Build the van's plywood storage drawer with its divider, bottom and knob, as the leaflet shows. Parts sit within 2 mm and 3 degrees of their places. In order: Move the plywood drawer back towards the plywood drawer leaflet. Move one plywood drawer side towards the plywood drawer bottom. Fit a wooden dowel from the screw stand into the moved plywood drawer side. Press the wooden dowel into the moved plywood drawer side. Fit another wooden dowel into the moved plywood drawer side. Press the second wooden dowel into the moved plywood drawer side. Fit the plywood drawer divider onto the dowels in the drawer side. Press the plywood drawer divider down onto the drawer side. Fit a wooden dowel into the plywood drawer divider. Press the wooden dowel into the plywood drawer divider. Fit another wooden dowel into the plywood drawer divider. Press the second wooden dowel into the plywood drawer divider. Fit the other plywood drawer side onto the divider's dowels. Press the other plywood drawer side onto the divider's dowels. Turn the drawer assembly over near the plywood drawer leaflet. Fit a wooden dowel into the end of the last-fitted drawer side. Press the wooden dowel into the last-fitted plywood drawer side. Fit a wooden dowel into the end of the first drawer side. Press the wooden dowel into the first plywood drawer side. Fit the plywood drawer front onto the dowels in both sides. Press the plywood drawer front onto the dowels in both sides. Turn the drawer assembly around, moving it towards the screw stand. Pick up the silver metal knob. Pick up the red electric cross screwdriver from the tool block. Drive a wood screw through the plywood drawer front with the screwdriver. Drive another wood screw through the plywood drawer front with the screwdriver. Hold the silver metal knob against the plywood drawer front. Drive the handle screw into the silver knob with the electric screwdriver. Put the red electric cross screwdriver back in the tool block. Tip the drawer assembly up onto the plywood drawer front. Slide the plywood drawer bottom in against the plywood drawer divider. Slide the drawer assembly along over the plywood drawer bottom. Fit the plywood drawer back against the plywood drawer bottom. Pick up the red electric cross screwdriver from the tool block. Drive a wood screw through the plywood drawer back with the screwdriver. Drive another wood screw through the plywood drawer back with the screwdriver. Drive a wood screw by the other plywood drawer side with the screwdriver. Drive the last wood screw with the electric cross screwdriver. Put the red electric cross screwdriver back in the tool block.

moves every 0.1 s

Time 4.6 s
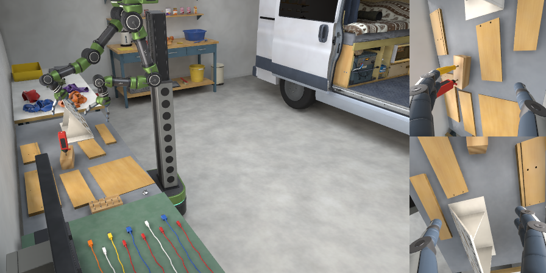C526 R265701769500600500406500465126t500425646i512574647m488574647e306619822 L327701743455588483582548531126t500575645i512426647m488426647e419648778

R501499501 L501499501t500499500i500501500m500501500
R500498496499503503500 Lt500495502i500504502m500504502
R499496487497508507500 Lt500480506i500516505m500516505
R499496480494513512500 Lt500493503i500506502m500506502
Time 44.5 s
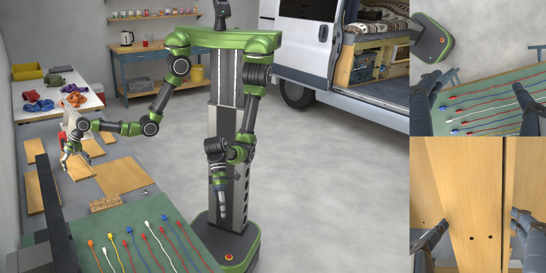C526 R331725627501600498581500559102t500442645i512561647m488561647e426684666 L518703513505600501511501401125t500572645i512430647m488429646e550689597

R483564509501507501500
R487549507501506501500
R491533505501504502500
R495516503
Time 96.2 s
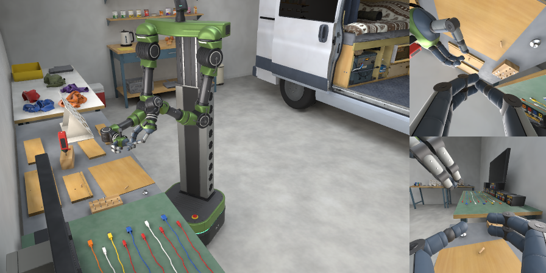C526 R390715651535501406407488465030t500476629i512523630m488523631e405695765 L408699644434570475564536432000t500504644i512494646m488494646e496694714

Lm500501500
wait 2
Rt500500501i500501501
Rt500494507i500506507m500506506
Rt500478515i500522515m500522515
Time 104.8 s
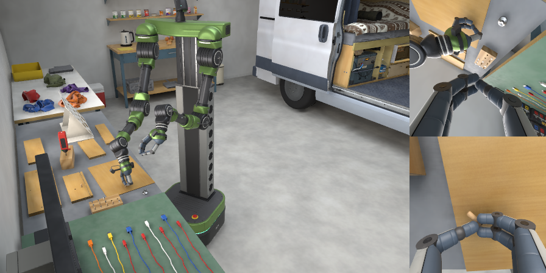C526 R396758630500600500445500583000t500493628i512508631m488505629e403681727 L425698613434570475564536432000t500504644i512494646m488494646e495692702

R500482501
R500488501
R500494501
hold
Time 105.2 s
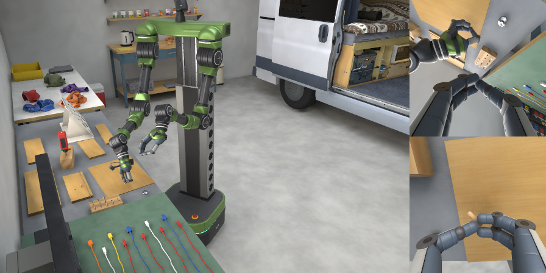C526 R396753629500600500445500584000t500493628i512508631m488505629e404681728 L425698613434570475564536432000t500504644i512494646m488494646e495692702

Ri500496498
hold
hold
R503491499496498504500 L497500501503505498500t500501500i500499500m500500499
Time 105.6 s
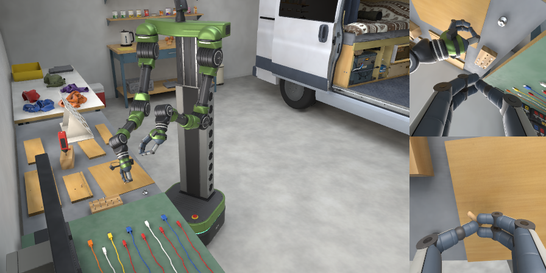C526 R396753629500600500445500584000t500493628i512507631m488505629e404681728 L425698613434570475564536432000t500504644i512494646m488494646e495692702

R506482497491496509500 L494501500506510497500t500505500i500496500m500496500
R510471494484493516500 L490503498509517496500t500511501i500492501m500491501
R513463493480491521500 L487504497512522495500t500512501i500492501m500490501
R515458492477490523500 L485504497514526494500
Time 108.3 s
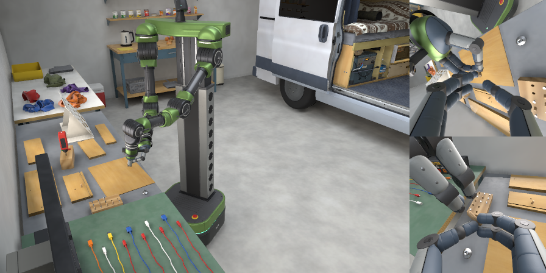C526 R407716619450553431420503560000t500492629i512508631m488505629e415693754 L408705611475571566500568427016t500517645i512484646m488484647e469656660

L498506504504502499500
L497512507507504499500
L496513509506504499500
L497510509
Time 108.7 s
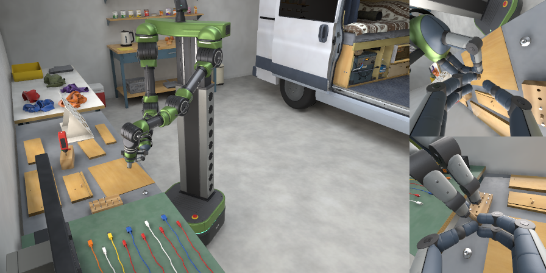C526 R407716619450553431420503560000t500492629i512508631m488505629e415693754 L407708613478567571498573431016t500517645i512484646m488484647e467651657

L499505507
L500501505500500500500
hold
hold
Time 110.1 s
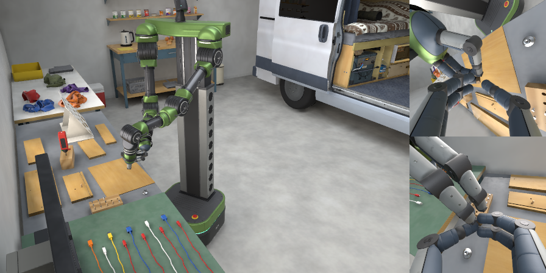C526 R407716619450553431420503560000t500492629i512508631m488505629e415693754 L407710615479566572498573432011t500514645i512487647m488487647e467652658

Lt500495500i500505500m500505500
Lt500495500i500505500m500505500
Lt500495500i500505500m500505500
Lt500501500i500501500m500505500
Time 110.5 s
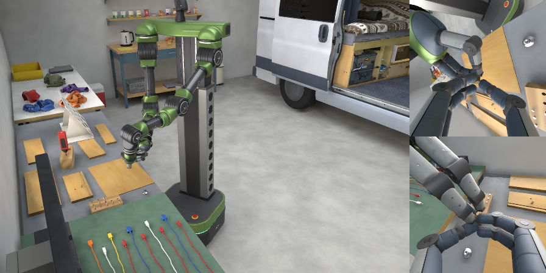C526 R407716619450553431420503560000t500492629i512508631m488505629e415693754 L407710615479566572498573432002t500510646i512491647m488491647e467652658

Lt500498498i500503498m500502499
Lt500494497i500506497m500503498
Lt500491496i500507497m500504497
Lm500503498
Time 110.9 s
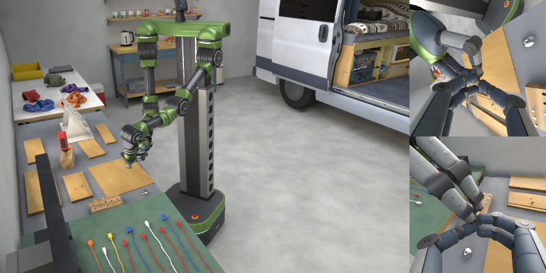C526 R407716619450553431420503560000t500492630i512508631m488505629e415693754 L407710615479566572498573432000t500508644i512491647m488496645e467652658

Li500508497
Rt500501499i500497498 Lt500497499i500506497m500499500
Ri500499499 Lt500499500i500505498m500498501
Rt500499500i500501500m500501500
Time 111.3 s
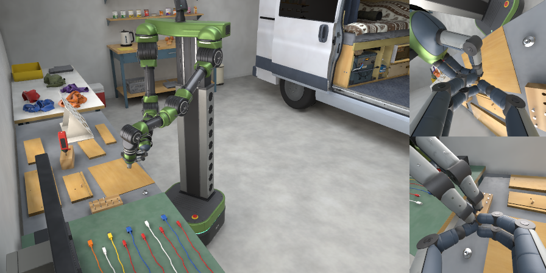C526 R407716619450553431420503560000t500492629i512508631m488505629e415693754 L407710615479566572498573432000t500508645i512491647m488496645e467652658

Rt500498500i500502500m500503500
Rt500496500i500504500m500504500
Rt500495500i500505500m500505500
Rt500490500i500509500m500510501
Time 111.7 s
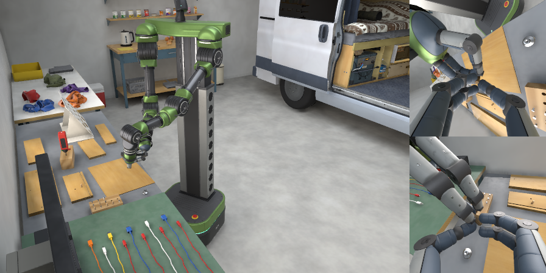C526 R407716619450553431420503560004t500489629i512511631m488509629e415693754 L407710615479566572498573432000t500509645i512491647m488495645e467652658

Rt500492500
hold
Ri500502499
hold
Rm500501500
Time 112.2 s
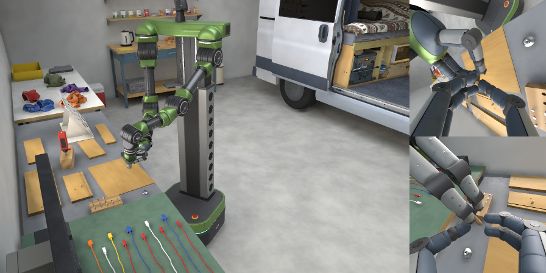C526 R407716619450553431420503560020t500481629i512518630m488518630e415693754 L407710615479566572498573432000t500509645i512491647m488495645e467652658

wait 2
R505494508 L502496498
R510489514 L503493495
R514485520 L503490492
R516483522 L503490493
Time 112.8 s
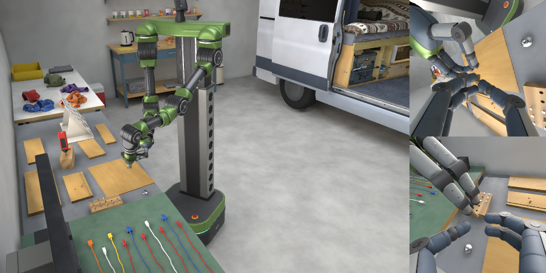C526 R409713622450553431420503560020t500481629i512518630m488518630e416694757 L407709613479566572498573432000t500509645i512491647m488495645e467650657

R516483523 L502492495
R516483522
R514485520
R512487517
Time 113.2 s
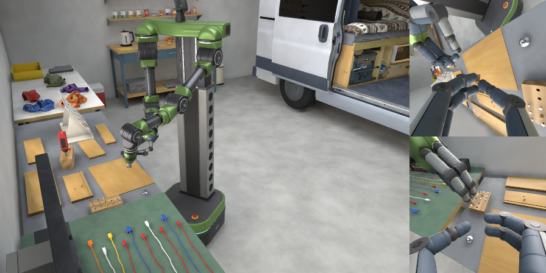C526 R415707630450553431420503560020t500481629i512518630m488518630e416695763 L408707611479566572498573432000t500509645i512491647m488495645e467647656

R507492511
R504495506
hold
hold
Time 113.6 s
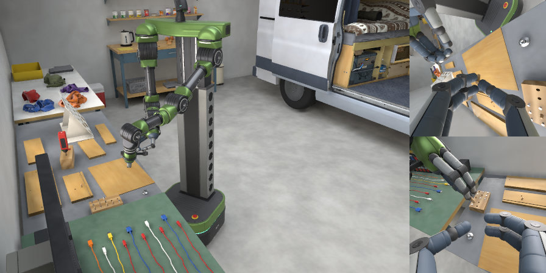C526 R417705632450553431420503560020t500481629i512518630m488518630e416695765 L408707611479566572498573432000t500509645i512491647m488495645e467647656

hold
Ri500500501m500501501
Rt500493507i500506507m500507507
Rt500476516i500523516m500524516
Rt500457517i500542516m500543516
Rt500456509i500547508m500547508
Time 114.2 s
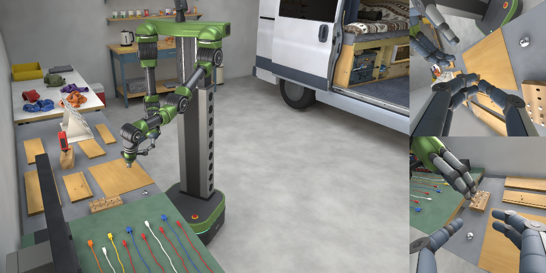C526 R417705633450553431420503560049t500466641i512532643m488533643e416695765 L408707611479566572498573432000t500509645i512491647m488495645e467648656

hold
Rt500484498i500517498m500516498
hold
Rt500496499
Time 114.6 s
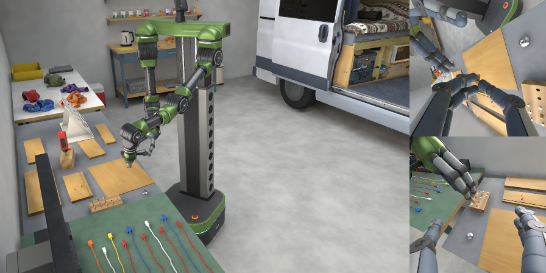C526 R417705632450553431420503560126t500426646i512574647m488574647e416695765 L408707611479566572498573432000t500509645i512491647m488495645e467648656

R499499502
R491496505503500497500
R480493509506500494500
R465488514511500490500
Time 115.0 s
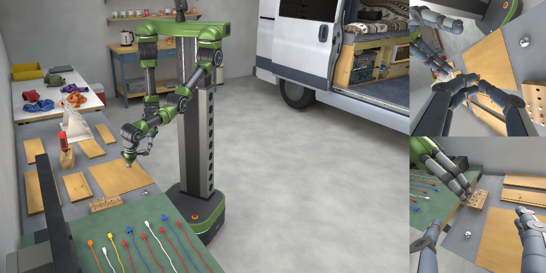C526 R413704634453558434420503560126t500425646i512574647m488574647e416695765 L408707611479566572498573432000t500509645i512491647m488495645e467648656

R453485519514500487500
R443481523517501485500
R437479525519501483500
R434478526520501482500
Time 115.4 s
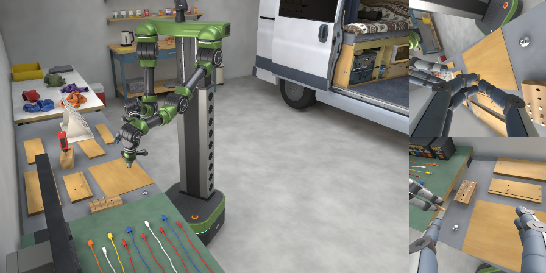C526 R393698642466578448421506561126t500425646i512574647m488574647e412694760 L408707611479566572498573432000t500509645i512491647m488495645e467647656

R434479526521501482500
R439480524519501484500
R447482522517501486500
R459487517514501489500
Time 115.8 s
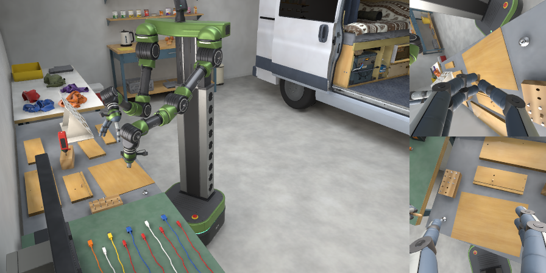C526 R372692650482593467423507563126t500425646i512574647m488574647e401690747 L407707611479566572498573432000t500509645i512491647m488495645e467648656

R472490512510501492500
R485494507
R494497504
R498498502501500500500
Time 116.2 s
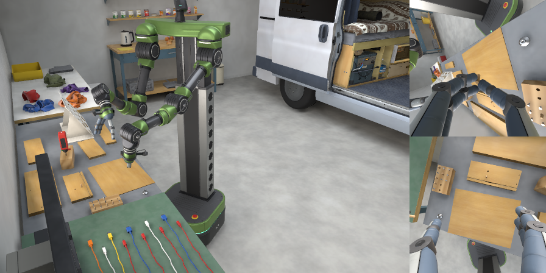C526 R367691653487596474424507564126t500425646i512574647m488574647e395687742 L407707611479566572498573432000t500509645i512491647m488495645e467648656

R500499501
hold
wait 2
B501499499
B505495495
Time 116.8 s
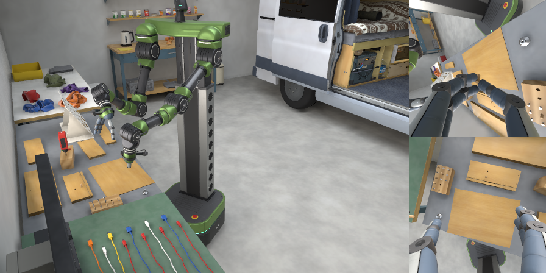C526 R366691653487596474424507564126t500425646i512574647m488574647e394687742 L407707611479566572498573432000t500509645i512491647m488495645e466648656

B514487487
B524478477
B532470468
B538463462
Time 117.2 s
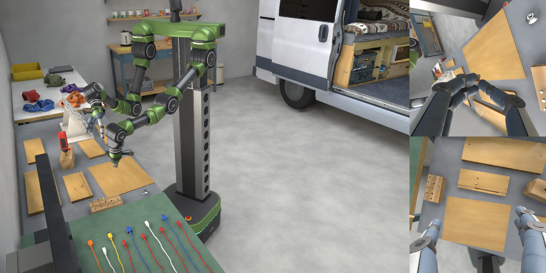C526 R348690656485596475428506569126t500425646i512574647m488574647e381687743 L386707612483566573493573432000t500509645i512491647m488495645e447647652

B542458458
B544457456
B543458456
B540461459
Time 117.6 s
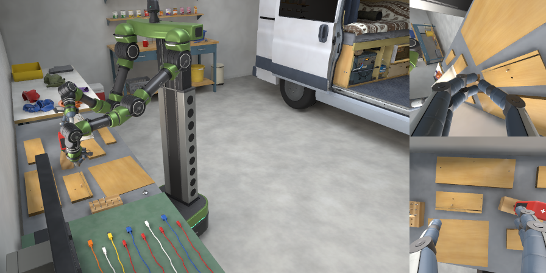C526 R307691666482596477438507578126t500425646i512574647m488574647e353687748 L339707617494566575485573434000t500509645i512491647m488495645e406648649

B534466465
B527473472
B519482480
L506497501 B510491489
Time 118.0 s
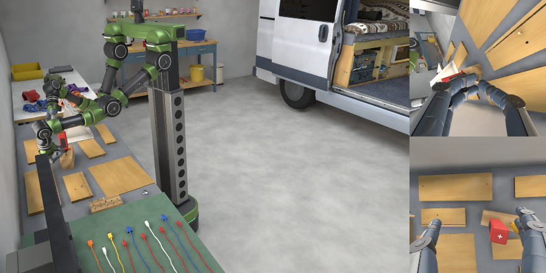C526 R281691677481596479445507583126t500425646i512574647m488574647e335687754 L309707625501566575479573435000t500509645i512491647m488495645e379648651

hold
hold
hold
hold
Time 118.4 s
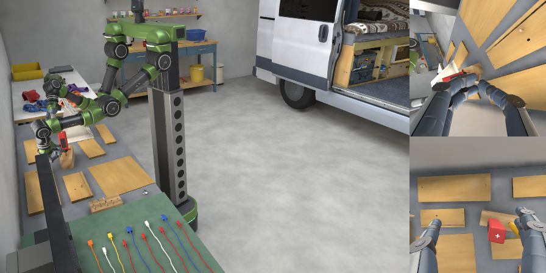C526 R282690677480596479445507583126t500425646i512574647m488574647e334687754 L309706625500566575478573435000t500509645i512491647m488495645e378648651

hold
hold
hold
hold
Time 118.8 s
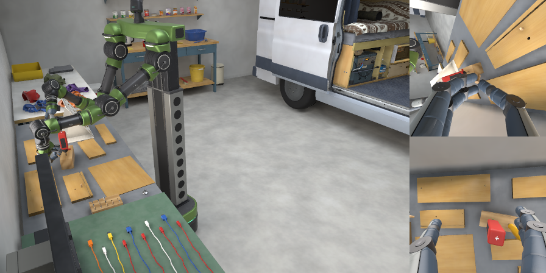C526 R281691677480596479446507584126t500425646i512574647m488574647e334687754 L308707625501566575479573435000t500509645i512491647m488495645e378648651

hold
hold
hold
hold
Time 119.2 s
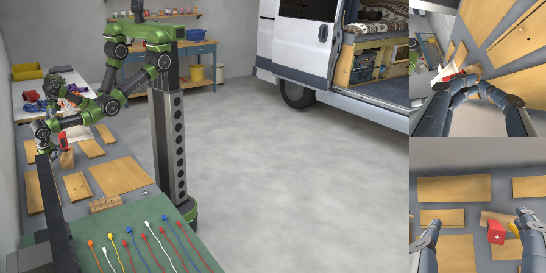C526 R281691677480596479445507584126t500425646i512574647m488574647e334687754 L308707625500566575478573435000t500509645i512491647m488495645e378648651

L506510500494498499500
L511523499487497499500
L518540499478495498500
L522551498472493497500
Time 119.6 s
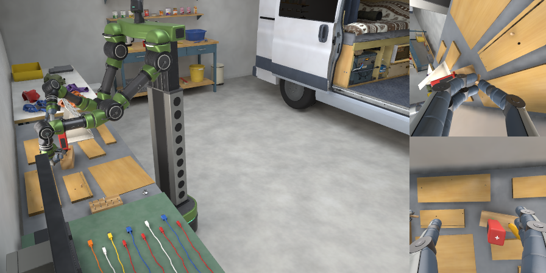C526 R281691677480596479445507584126t500425646i512574647m488574647e334687754 L311714624499576565482564426000t500509645i512491647m488495645e382658656

L526560497468492497500i500506498
L526562496466491497500i500507497
L525561497467492497500t500497499m500501500
L522555497470493497500t500495498i500507497m500502499
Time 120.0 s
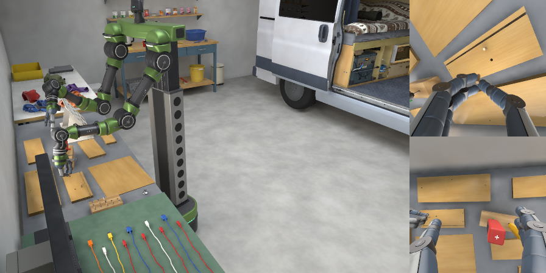C526 R281691677480596479445507584126t500425646i512574647m488574647e334687754 L320736622498595531493531405000t500509645i512491646m488495645e393676671

L516543498478495498500i500508497
L509529499487497499500t500494498m500502499
L504515500t500497499i500506497m500499500
L502507500t500499500i500505498m500498501
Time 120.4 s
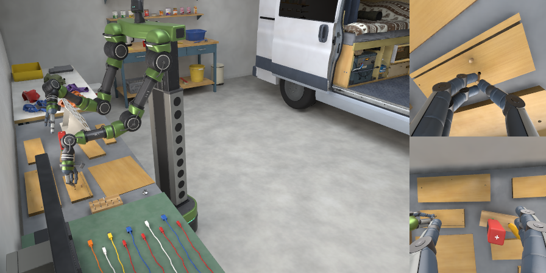C526 R281691677480596479445507584126t500425646i512574647m488574647e334687754 L324749621499599512498512401000t500508645i512491646m488497645e398682678

hold
hold
hold
hold
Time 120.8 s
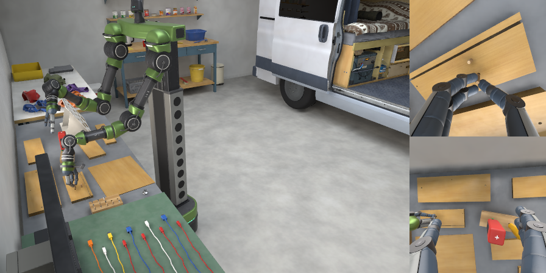C526 R281691677480596479445507584126t500425646i512574647m488574647e334687754 L324749621499599511498511401000t500509646i512491646m488495645e398682678

hold
L501501502497500502500
L501503503494500504500
L501504503
L501504502497500502500
